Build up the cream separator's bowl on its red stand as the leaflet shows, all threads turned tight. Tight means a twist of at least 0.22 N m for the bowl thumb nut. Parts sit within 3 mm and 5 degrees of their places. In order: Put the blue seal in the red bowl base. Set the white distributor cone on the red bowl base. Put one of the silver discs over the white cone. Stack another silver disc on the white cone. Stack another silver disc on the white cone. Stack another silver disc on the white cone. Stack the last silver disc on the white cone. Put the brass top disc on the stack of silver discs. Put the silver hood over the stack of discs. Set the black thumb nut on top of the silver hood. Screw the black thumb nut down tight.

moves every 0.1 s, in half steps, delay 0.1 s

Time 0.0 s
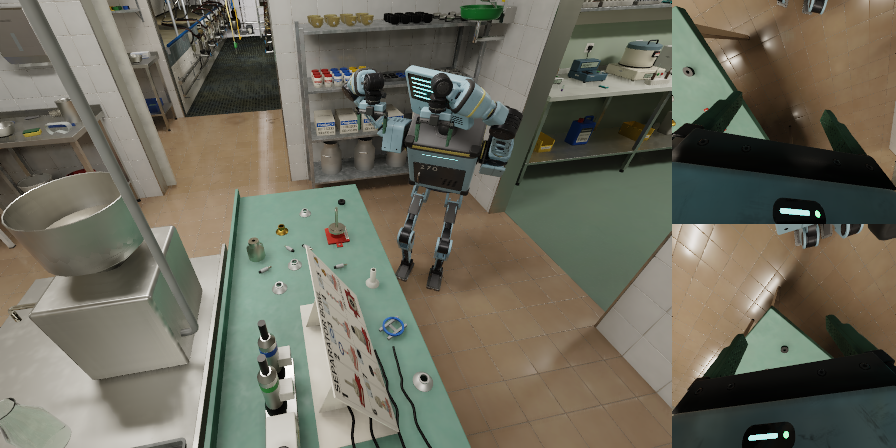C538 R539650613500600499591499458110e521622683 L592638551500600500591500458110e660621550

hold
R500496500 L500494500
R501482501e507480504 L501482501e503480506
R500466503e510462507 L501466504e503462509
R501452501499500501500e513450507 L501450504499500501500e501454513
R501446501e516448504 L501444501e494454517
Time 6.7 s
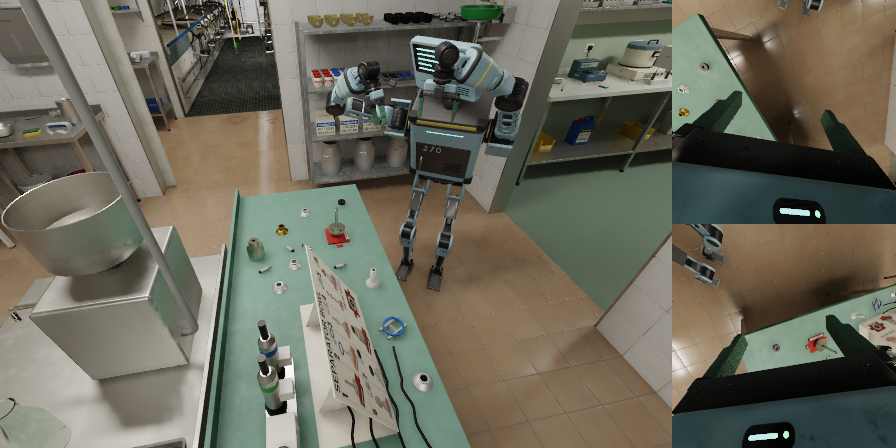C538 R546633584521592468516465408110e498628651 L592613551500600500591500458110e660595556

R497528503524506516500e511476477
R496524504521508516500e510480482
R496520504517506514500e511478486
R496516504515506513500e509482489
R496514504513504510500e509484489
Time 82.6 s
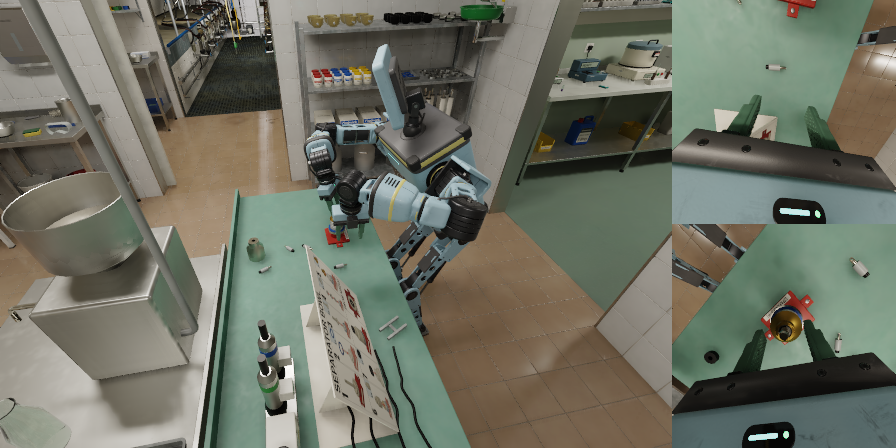C538 R497679507522597492467500406056e486639587 L498676455494599514596502528062e573627417

R504482564503490509500e488486554 L392520533514442506500e430492535
R505524591503488511500e481502583 L389516533513442507500
R506548603503488511500 L389516533511442506500
R508552605504488510500 L389518533510442507500
R508552602504488510500 L389516530508442511500
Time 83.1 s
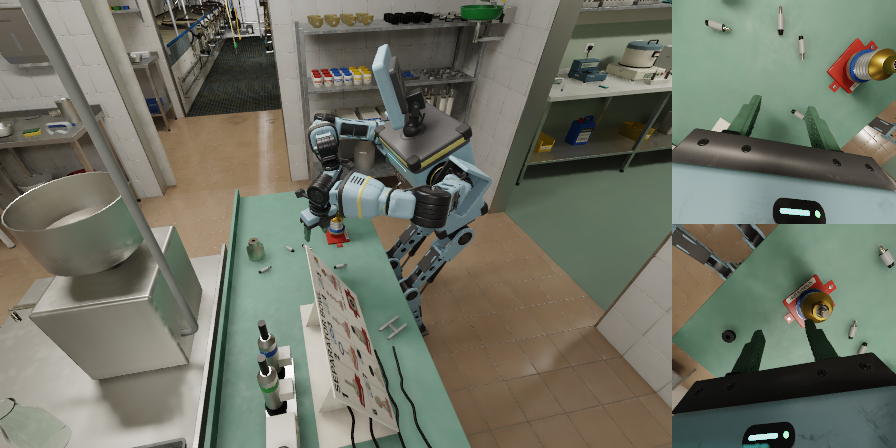C538 R498682527514599496476499403056e482639607 L472680463482596519572500570062e553626428

R509552600501486510500 L388516529506440514500
R509550600501486510500 L389516528503440514500
R508550602503488511500e511514591 L389516528501442516500
R506552598503488511500 L388516526501442516500
R506554586501488510500 L391516526503442514500
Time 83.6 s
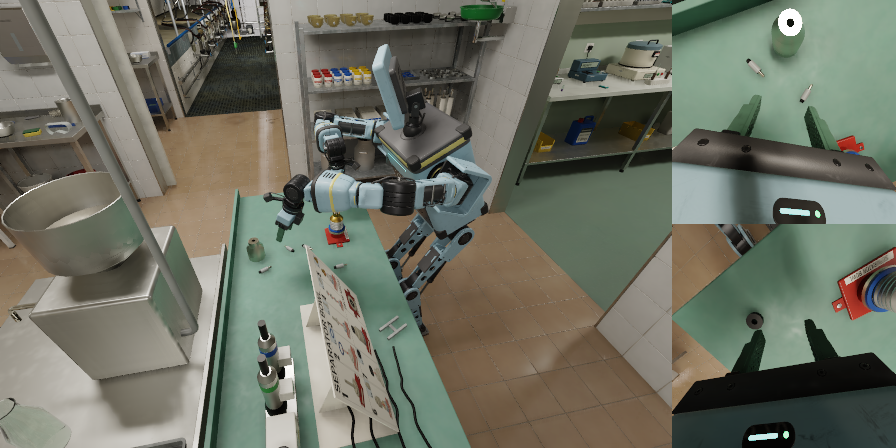C538 R500698556503600499489499401056e484645632 L440685471461592506520502598062e535629447

R504548555503492506500 L404514522501448513500
R501540524 L415512516500456511500
R500530506501498501500 L428512512501462510500
R501518501 L446520511500470508500
L463522508500480506500
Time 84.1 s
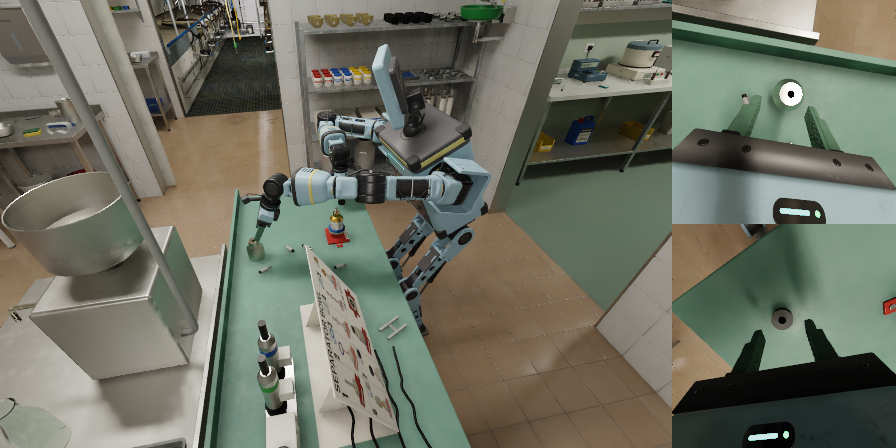C538 R501708564500600500493500400056e485651639 L419689476454588491481500598062e521640472

L483512503500490503500
hold
hold
hold
L499500501
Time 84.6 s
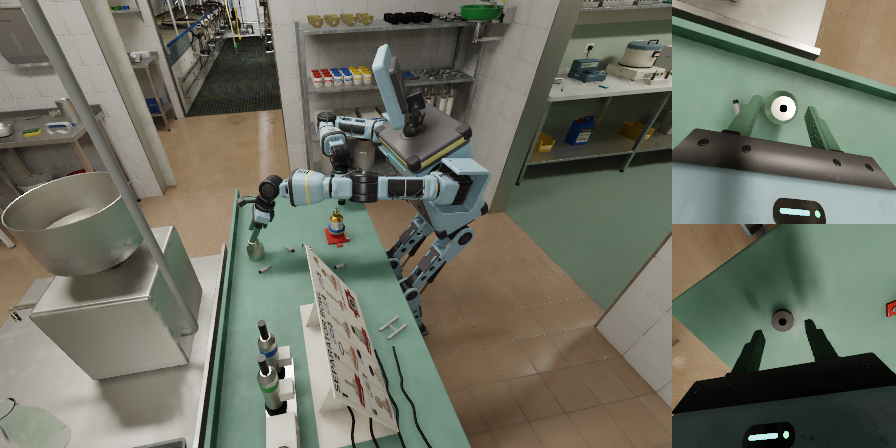C538 R501708564500600500493500400056e485651639 L417690476453588489477500597062e519643476

hold
hold
hold
L499518501
L496534504
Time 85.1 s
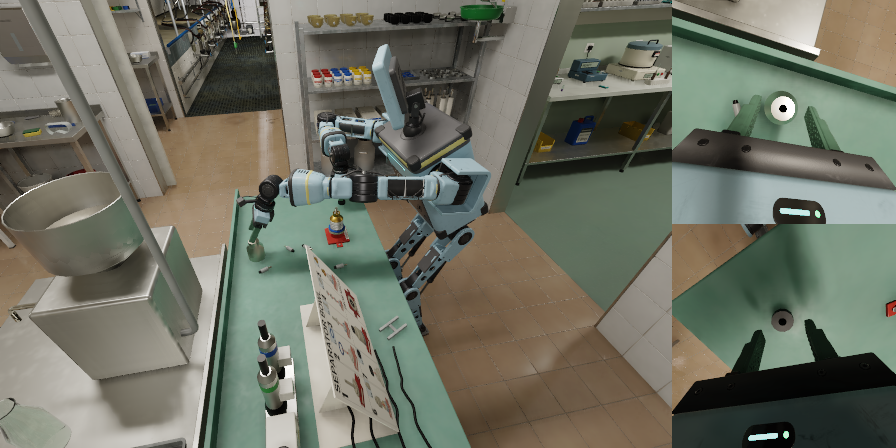C538 R501707564500600500493500400056e485651639 L417692477453588489477500597062e519644477

L496542504
L497536500
L500528500
L500518500
hold
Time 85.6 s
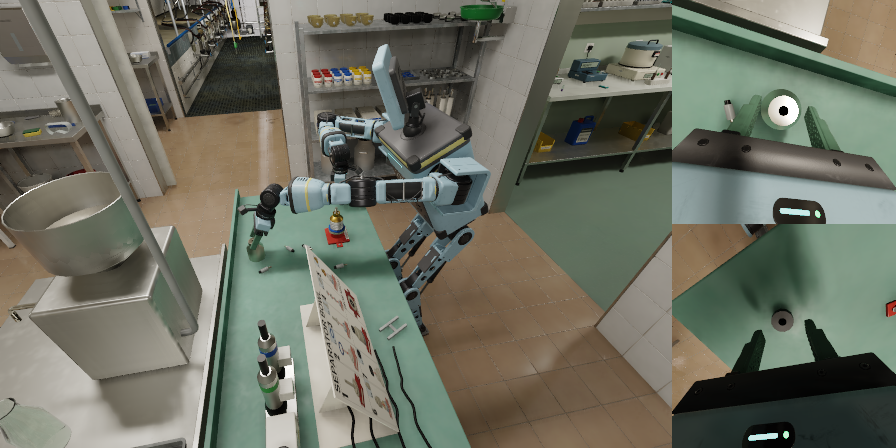C538 R501707564500600500493500400056e485651639 L416700477453588489477500597062e518648478

hold
hold
L500500500500500500460
L500500500500500500460
L500502500500500500460
L500502500500500500460
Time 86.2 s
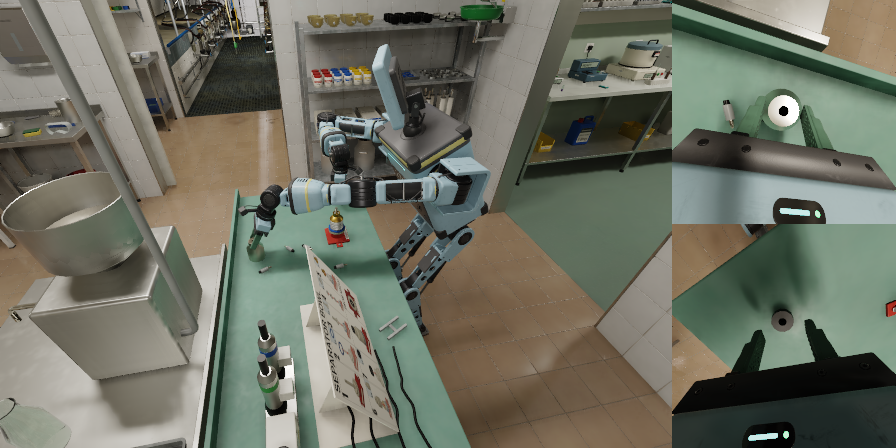C538 R501707564500600500493500400056e485651639 L416700477453588489477500597040e518649478

L500502500500500500490
L500502500500500500490
L500502500500500500490
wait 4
L511474503500506500500
L524452507500510500500
L540444506499516501500e530420431
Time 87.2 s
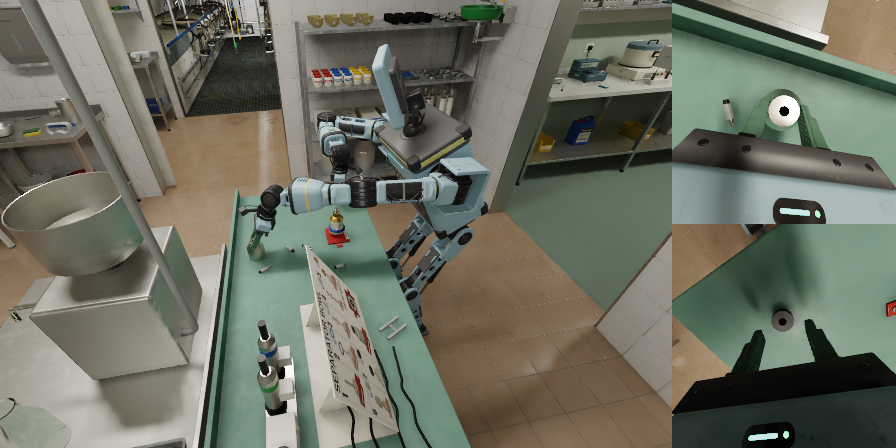C538 R501708564500600500493500400056e485651639 L417698478453588491480500598040e520643472

L554460512500522500500
L559468512500524500500
L568466515500530500500
L586458519501536499500
L600452522503542500500
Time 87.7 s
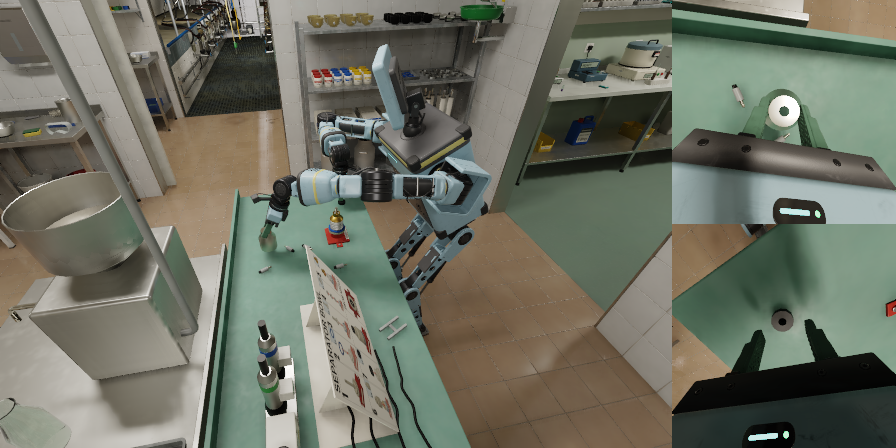C538 R501708564500600500493500400056e485651639 L436687482453588502506500600040e533626452

L604450523501544501500
L604452523500544500500
L604452523500544500500e568476441
L604452523500544500500e570482445
L604452523501544499500e568490450
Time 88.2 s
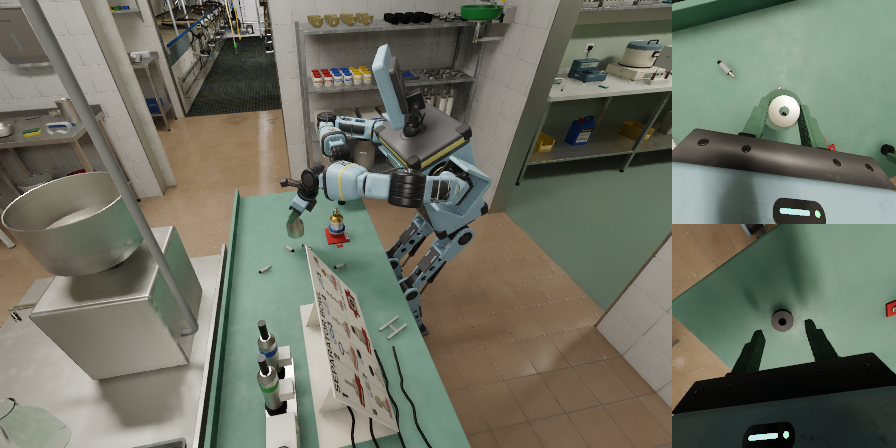C538 R501707564500600500493500400056e485651639 L461676487456588519541500591040e552619434

L604452523501544499500e564498454
L605450521501544501500e563502458
L605452521501544501500e561504462
L605454521500544500500e550516465
L592460519500538500500e537524469
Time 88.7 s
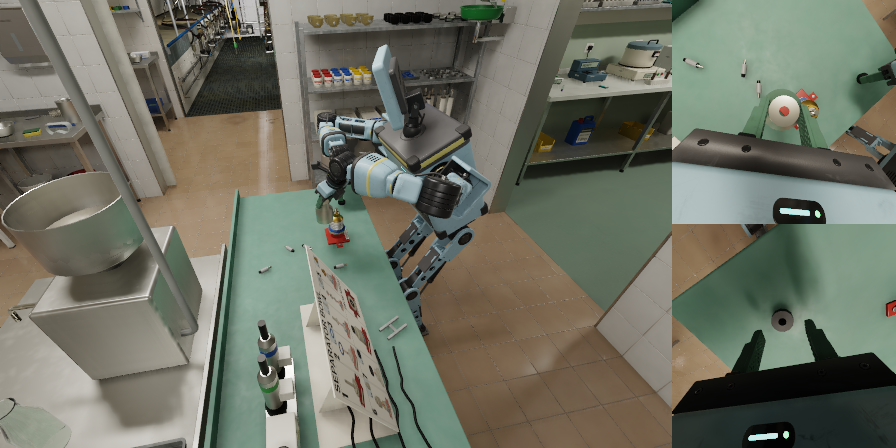C538 R501708564500600500493500400056e485651639 L489665493467588535573500568040e567620423

R500500500 L569476513500528500500e527518479
L541490507501518499500
hold
L501498501
hold
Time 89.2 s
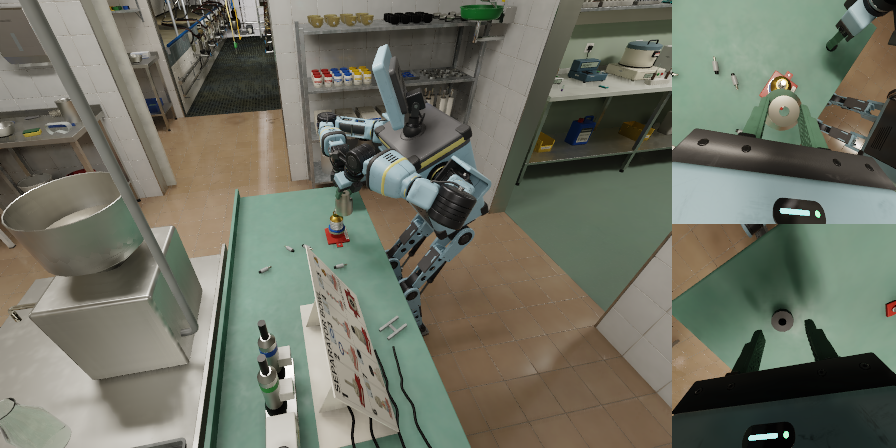C538 R501707564500600500493500400056e485651639 L502661495475588541585499553040e571623420

L500498500
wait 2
L490498515
L477502534
L466506548
L464512552
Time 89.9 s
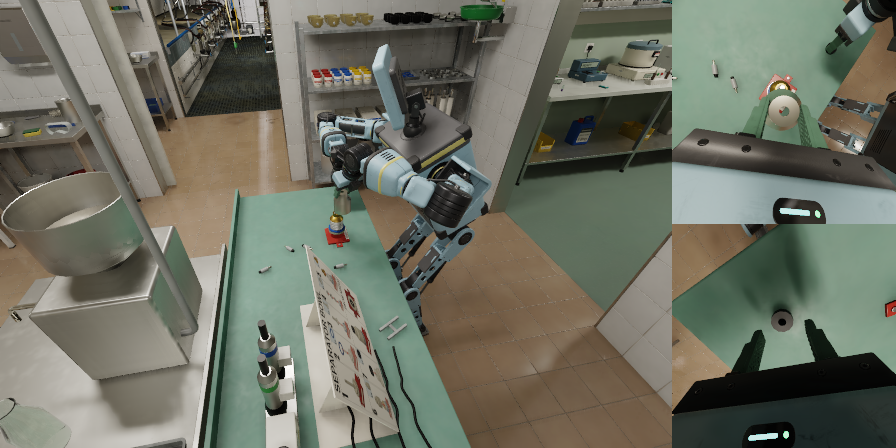C538 R501707564500600500493500400056e485651639 L498662501475588540585499553040e565621424

L476530538e464498521
L489546517e480508508
L499546504e492512500
L501532501e497508497
L501514501
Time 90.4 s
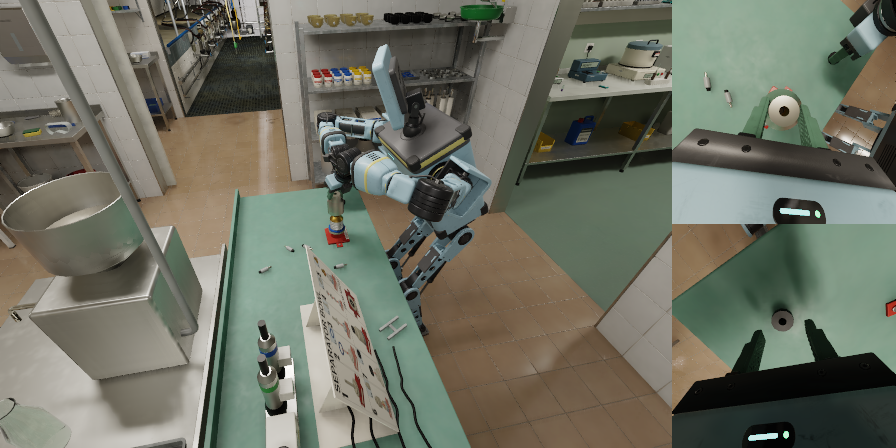C538 R501707564500600500493500400056e485651639 L495672507475588540584499554040e559622427

L500502500
hold
hold
hold
hold
L501518499
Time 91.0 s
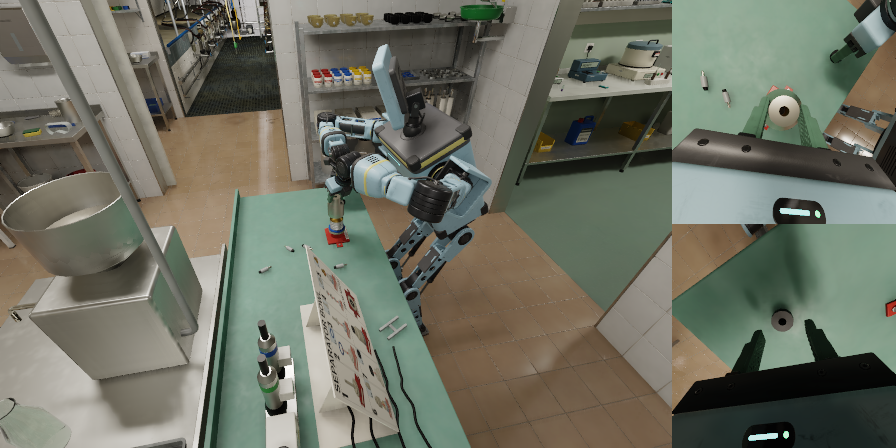C538 R501707564500600500493500400056e485651639 L494673507475588540584500554040e559622426

L501540499
L501550499
L501546499
L501536499
L500526500
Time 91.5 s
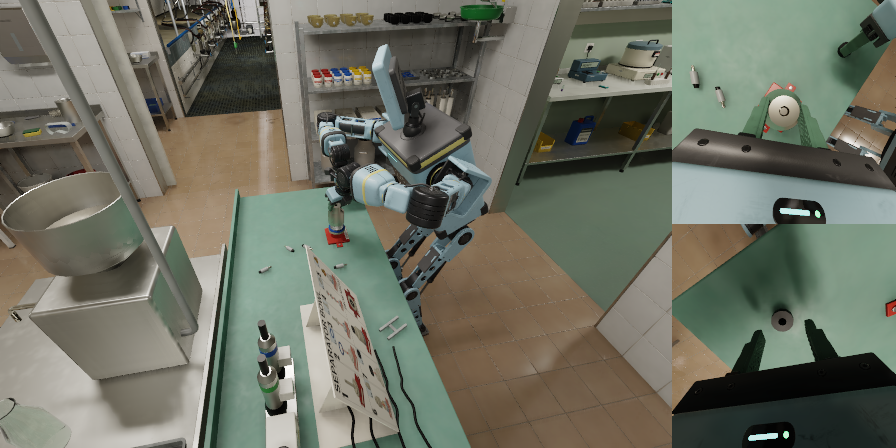C538 R501707564500600500493500400056e485651639 L495684506475588540584499554040e557627425

L500522500
L500524500
L500514500
hold
hold
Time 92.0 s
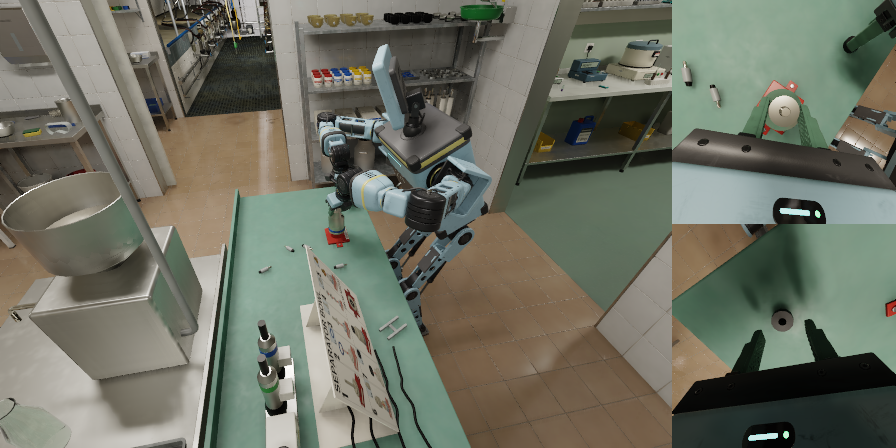C538 R501707564500600500493500400056e485651639 L495688506475588540584500554040e557629425

hold
R501516501
R506532503
R506536503
R501530501
R500524500 L500498500
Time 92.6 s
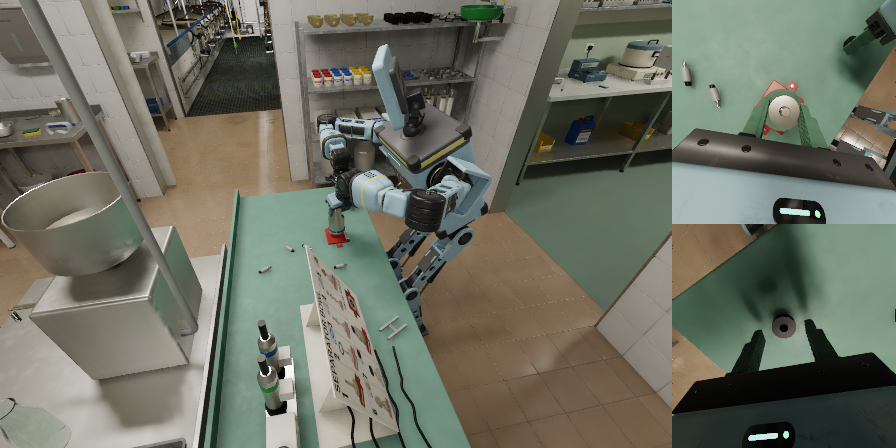C538 R502713564500600500493500400056e485655639 L495688506475588540584500554040e557629425

R500518500
hold
hold
R500500500500500500460
R500500500500500500460
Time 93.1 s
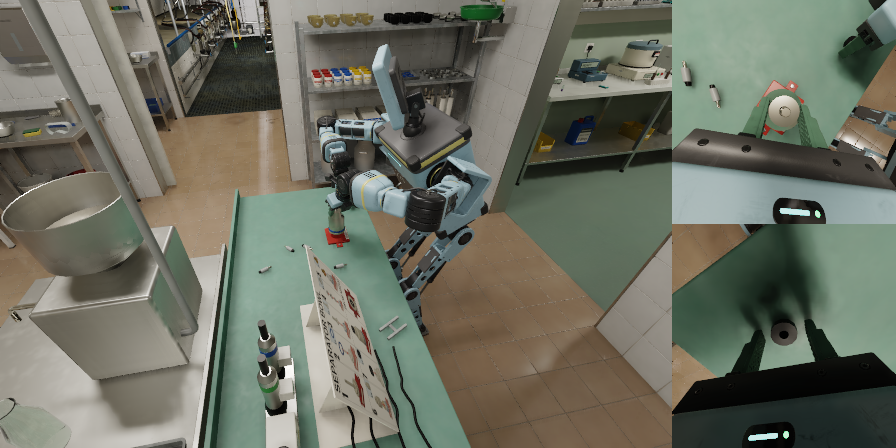C538 R502716564500600500493500400049e485656639 L495688506475588540584500554040e557629425

R500502500500500500460
R500502500500500500465
hold
hold
R500476494500486500500 L500500500500500500518
R499454487500468500500e497468489 L500494500e503494503
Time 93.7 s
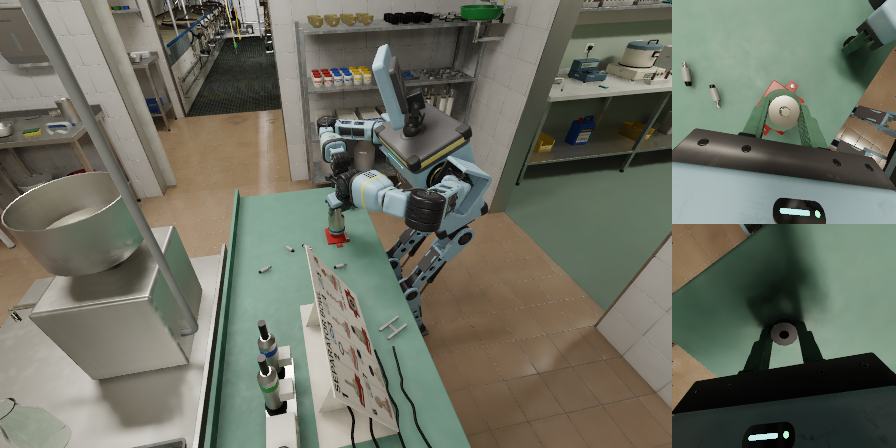C538 R502715564500600500497500400035e485655639 L495689507475588540584500554040e557629425

R499454476500442500500e493468476 L500468500e508480503
R497466466500418500500e490480465 L501444496
R496472462500406500500e489490463 L512440472496500499500
R496474462499404501500e492488460 L523450444493500496500
R497476460500404500500e492488460 L536470420492500494500
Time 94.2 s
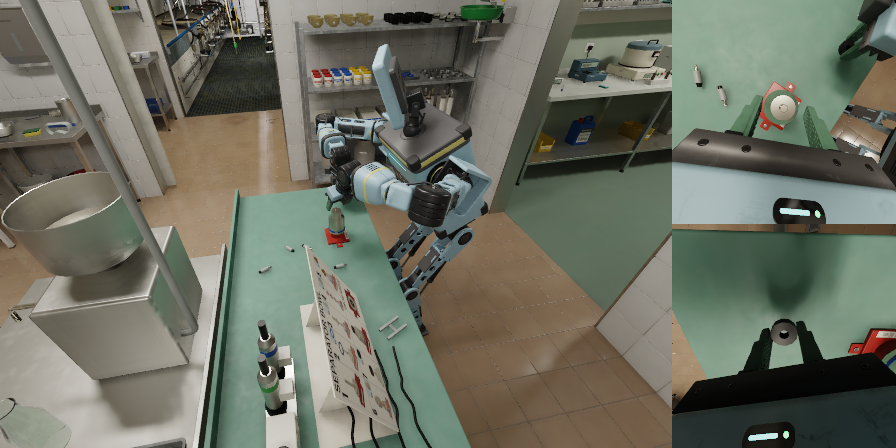C538 R501706557500600500557500418035e483650630 L496678503475589539584500554058e563625423

R496472459500402500500e493488459 L542482403490500493500
R496474462500402500500e495492460 L546494396489500491500
R496476462499402501500e495494466 L546496396489502494500
R496476462499402499500e496492465 L545496397489502494500
R496474462500404500500 L545494397489500491500
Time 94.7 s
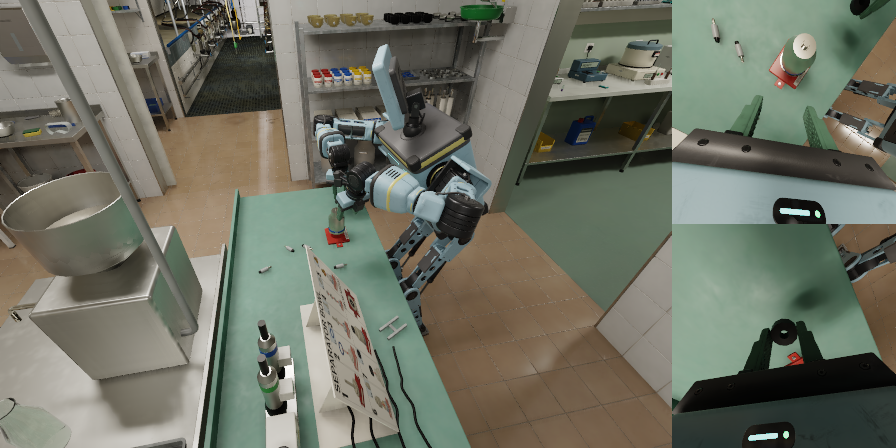C538 R500698545500600500600500503035e481647620 L509674474481594530585500553058e583630414

R496472462499404501500 L545494394489500491500e560540478
R496476462499404501500 L543496398487500493500e554536483
R496474462500402500500 L536496414489500494500
R497474463500402500500 L526496438493500496500
R496476462499402501500 L514498466
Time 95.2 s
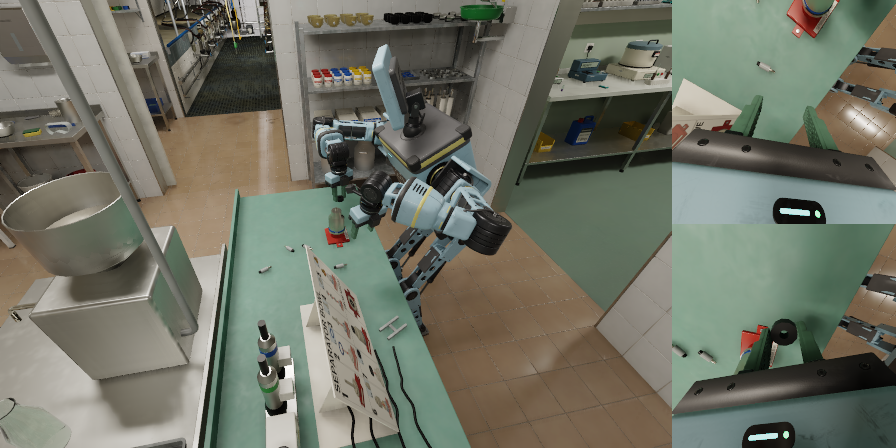C538 R499691535500600500560500580035e481646609 L519672450486597522585500553058e596637410

R496476462499402501500
R496474462500402500500e505490462 L499500499499500499500
R496474462500402500500e506486463
R496474462499404501500
R496476462497404500500
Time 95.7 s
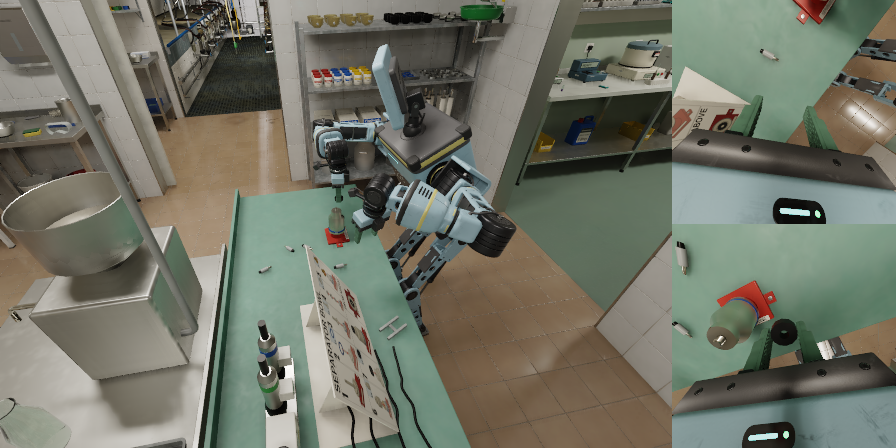C538 R498685525500600500483500598035e483644599 L520672448487597521585500553058e597638410

R496476462499402499500e509488463
R496476462500402500500e513466465
R497474463499404501500e513472465
R497476463499408501500e512488466
R497486472499424501500e509500469
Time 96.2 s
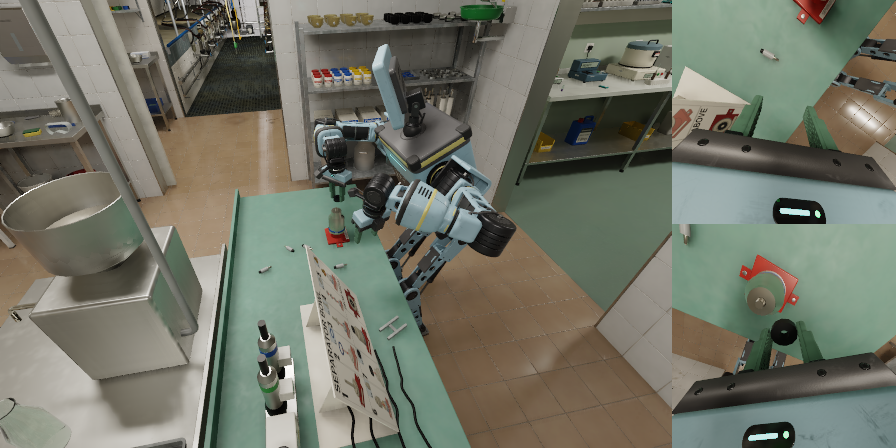C538 R497678514500600500409500541035e486639589 L520672448487597521585500553058e597638410

R497494480500446500500e506504480
R499500490500470500500e503504489
Re501498496
hold
R500500500
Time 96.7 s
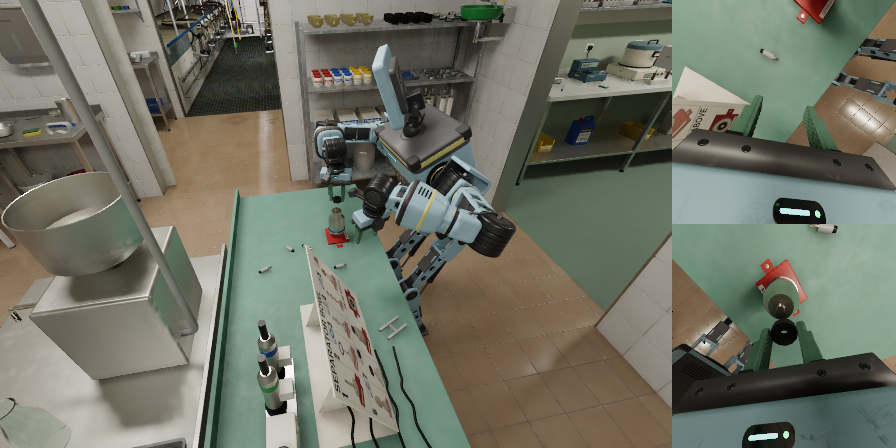C538 R497677511500600500401500516035e486639586 L520672448487597521585500553058e597638410

hold
hold
R497504486
R495508472
R496508470
R496506479
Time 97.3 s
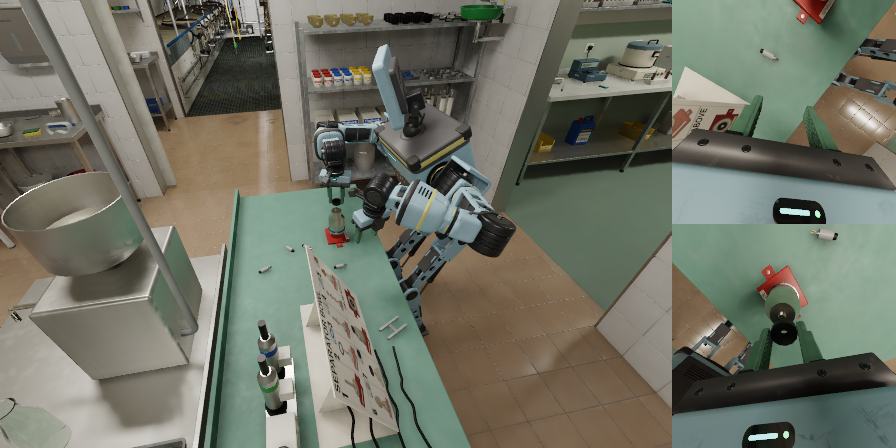C538 R496678507500600500401500516035e488640582 L520672448487597521585500553058e597638410

R496510490
R500516497
R500518500
R500516500
hold
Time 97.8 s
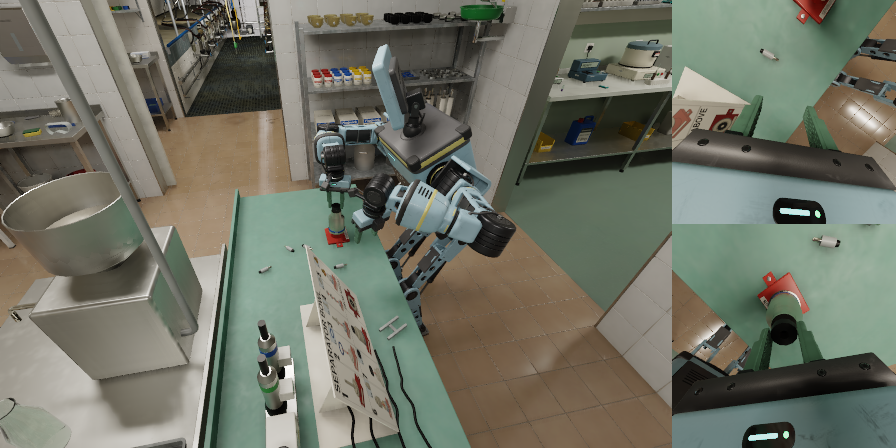C538 R496681505500600500401500516035e488642581 L520672448487597521585500553058e597638410

hold
R500506503500548500500
R501506501500598500500e500492503
R501506501501618499500
R501506501501620499500
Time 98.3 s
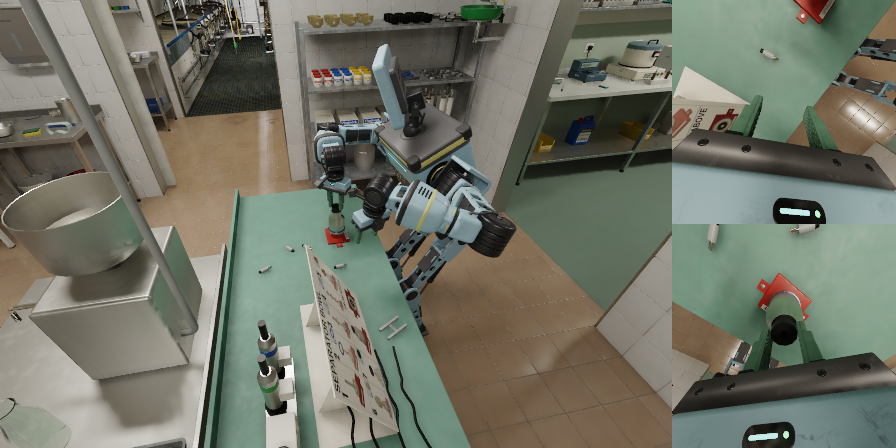C538 R496681506500600500425500566035e488641581 L520672448487597521585500553058e597637410

R501506501501620499500e500490506
R501506501501620499500 L500500500
R501506501501620499500
R503506500501620499500e501492501
R503506500501620499500
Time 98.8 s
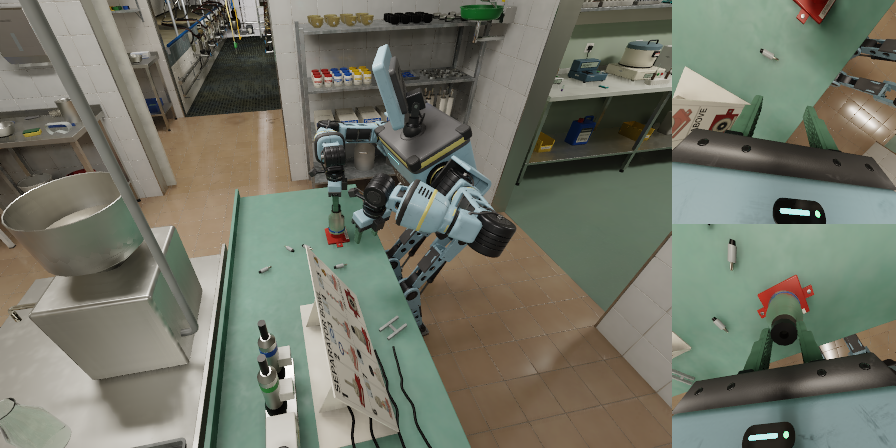C538 R495682506499600500525501597035e488638582 L520672449487597521585500553058e597638410

R501506499501620499500e503484500
R501506499501622499500
R501506499500622497500e503488500
R501506499500620497500
R501506499500620497500e504484499
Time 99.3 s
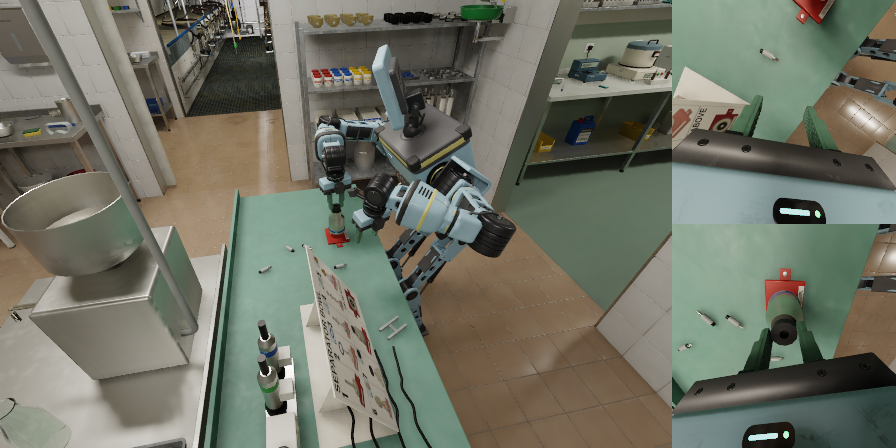C538 R496682506499600500598501522035e489634583 L520672449487597521585500553058e597638410

R500506497500620497500
R500506497500620497500e504486499
R500506497500622497500
R500506497500622497500e506482500
R500506497500620497500
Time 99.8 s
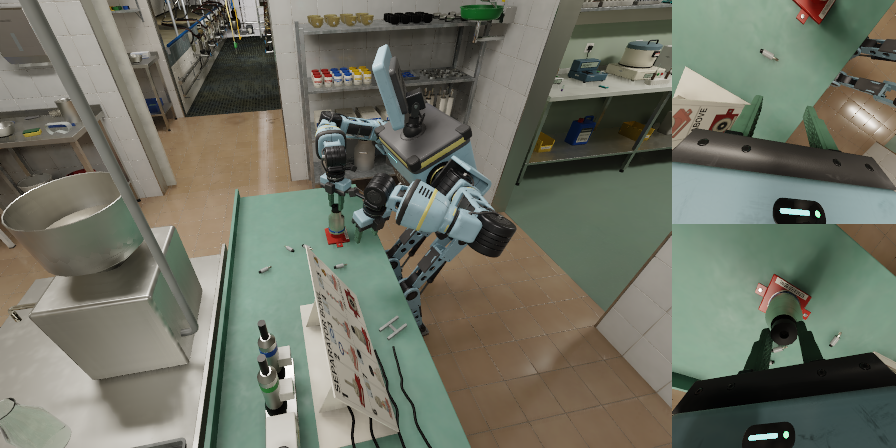C538 R496682506499600500564501423035e491629582 L520672449487597521585500553058e597638410

R499506499500620497500e507480501
R499506499499622499500
R499506499500620500500e508478500
R499506499500620500500
R500506500500620500500e511474500
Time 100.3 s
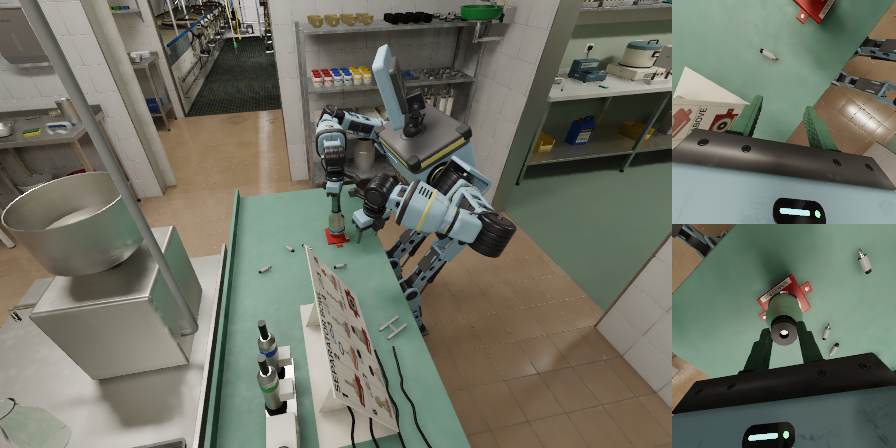C538 R496682506500600500461500408035e493623583 L520672449487597521585500553058e597637410

R500506500503622500500
R500506500503612500500e516474496
R500506500500572500500
R500506500501528499500
hold
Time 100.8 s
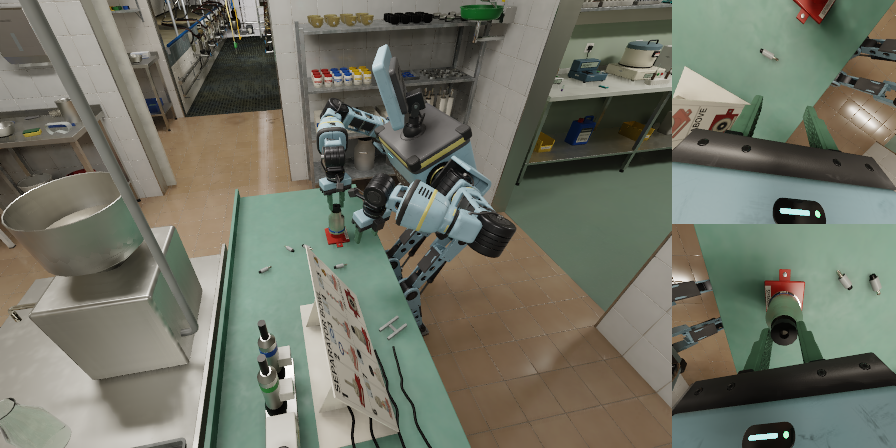C538 R496682506500600500408500461035e496618582 L520672449487597521585500553058e597638410

hold
R501506501500500500511
hold
R501506501501500499500
hold
hold
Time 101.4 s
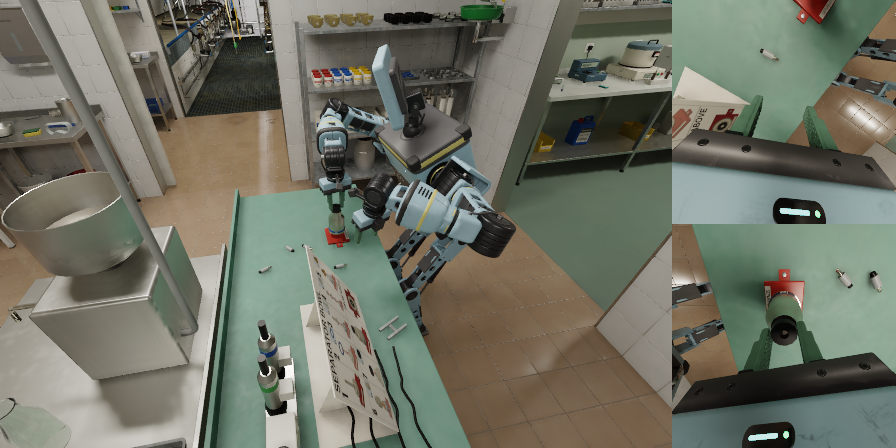C538 R496682506500600500408500461042e495618582 L520672449487597521585500553058e597638410

hold
R500500500500492500500
R500500500500450500500
R497500500500406500500
R497500500499386499500e487524504
